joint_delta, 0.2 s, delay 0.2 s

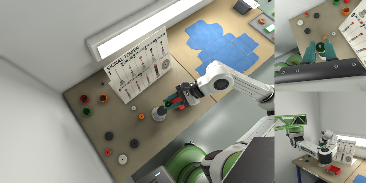R joints 108 84 -84 132 -59 66 -47, 603 -78 263, 29 64 -71, 91 -41 0, 27. Torso joints 354. Base. Camera 602 138 860, 22 -25 -94, -70 -72 2

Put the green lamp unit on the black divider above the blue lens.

R522435397494402485457494
